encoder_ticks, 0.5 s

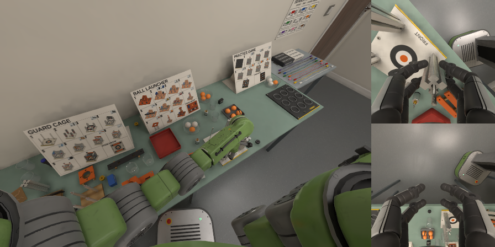R joints 70 -8 93 30 113 156 -75, 229 -614 286, 0 0 -100, -47 88 0, 29, tips 19 -23 146, 18 23 147, -18 23 147, -18 -23 147. L joints -53 33 29 28 35 -108 68, 421 -254 102, 0 0 -100, -94 33 0, 20, tips 18 18 146, 18 -17 146, -18 -18 146, -18 19 146. Torso joints 817. Base. Camera 106 -9 834, 58 -4 -81, -6 -100 0
2850,1962,3109,2390,3338,3819,1194,29,19,-23,146,18,23,147,-18,23,147,-18,-23,147,1445,2423,2374,2364,2441,817,2823,20,18,18,146,18,-17,146,-18,-18,146,-18,19,146,817,0,0,2048

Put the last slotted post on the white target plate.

2850,1962,3108,2390,3338,3818,1194,30,18,-23,147,18,23,147,-18,23,146,-18,-23,147,1447,2399,2604,2312,2580,577,2957,30,18,23,147,18,-22,147,-18,-23,146,-18,23,147,817,0,0,2048
